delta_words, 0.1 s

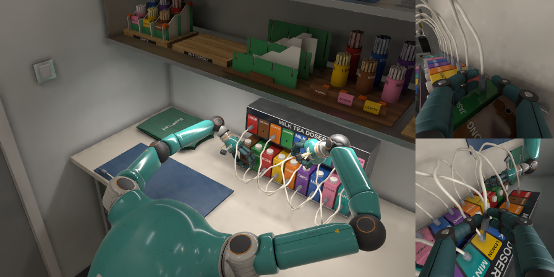R 332 816 1117, -31 67 68, -36 -74 56, 8, tips 0 -12 144, 12 12 146, -12 14 147. L 180 1006 1308, 62 64 -46, -45 77 46, 22, tips 0 21 146, 12 -18 146, -12 -19 146. Base. Camera 1060, 0 55 83, 100 0 0

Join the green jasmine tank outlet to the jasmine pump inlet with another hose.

R right 0 close 8t500511495i500493497m500490496 L left 26 up 10 near 2 tipaway 0 close 1t500499499i500500500m500500500 B500500500
